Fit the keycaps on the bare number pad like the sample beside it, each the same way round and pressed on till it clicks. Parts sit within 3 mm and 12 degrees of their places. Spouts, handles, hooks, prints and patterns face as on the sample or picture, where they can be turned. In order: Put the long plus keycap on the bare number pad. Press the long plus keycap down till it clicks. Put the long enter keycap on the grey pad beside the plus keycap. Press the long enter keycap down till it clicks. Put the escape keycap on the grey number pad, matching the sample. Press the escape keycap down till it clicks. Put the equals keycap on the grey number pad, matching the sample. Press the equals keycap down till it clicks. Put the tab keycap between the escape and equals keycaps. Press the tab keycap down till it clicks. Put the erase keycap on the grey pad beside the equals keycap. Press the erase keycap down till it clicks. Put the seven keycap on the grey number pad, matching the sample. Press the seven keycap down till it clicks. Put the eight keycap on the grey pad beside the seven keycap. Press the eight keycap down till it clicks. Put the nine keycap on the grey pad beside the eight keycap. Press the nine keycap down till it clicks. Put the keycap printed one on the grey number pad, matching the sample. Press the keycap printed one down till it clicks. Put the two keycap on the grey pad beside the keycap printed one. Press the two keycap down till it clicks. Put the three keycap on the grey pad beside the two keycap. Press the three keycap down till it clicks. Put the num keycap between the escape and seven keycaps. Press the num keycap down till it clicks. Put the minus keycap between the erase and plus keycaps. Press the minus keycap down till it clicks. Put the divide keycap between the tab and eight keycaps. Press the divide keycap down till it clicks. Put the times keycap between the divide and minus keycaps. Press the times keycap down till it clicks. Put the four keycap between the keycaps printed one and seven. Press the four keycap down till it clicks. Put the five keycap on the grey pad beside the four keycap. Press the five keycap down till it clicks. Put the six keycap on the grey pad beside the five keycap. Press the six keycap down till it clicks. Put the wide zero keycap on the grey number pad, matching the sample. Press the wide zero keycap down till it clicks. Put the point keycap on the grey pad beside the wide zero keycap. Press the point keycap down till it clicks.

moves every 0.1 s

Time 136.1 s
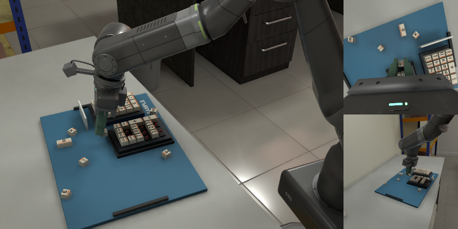C537 R457655444475597498493500600015e549551424

R519492504500544500500
R520497504500545500500
R521500503501545500500
R522499503501544500500
R520499503500542501500
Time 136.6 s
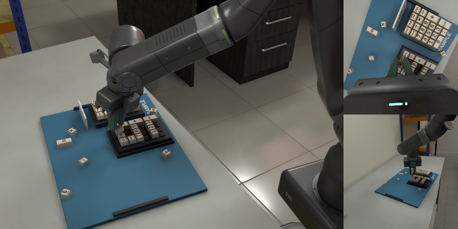C537 R467654446481597518568499574015e555548420

R518499503500538501500
R514500502500528500500
R510500501500517500500
R505500500500508500500
hold
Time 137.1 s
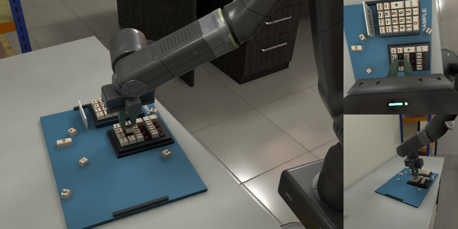C537 R473654447490596524593500537015e555547419

hold
hold
R501503499
R501507499
R501508499
